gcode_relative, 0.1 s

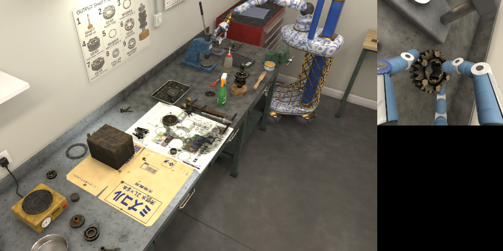R 641 506 78, 23 69 -69, 93 4 35, 53, tips 0 -46 147, 10 6 139, -38 25 147. Base. Camera -552 2714 1248, 42 -63 -66, -83 -56 1

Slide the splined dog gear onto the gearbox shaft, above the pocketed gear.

G91 G1 X0.0 Y0.0 Z0.0 A0.0 B0.0 C0.0 S39.4
M100 (thumb) 0.0 -1.9 1.0
M100 (index) 2.9 1.5 1.6
M100 (middle) -2.5 1.3 2.0
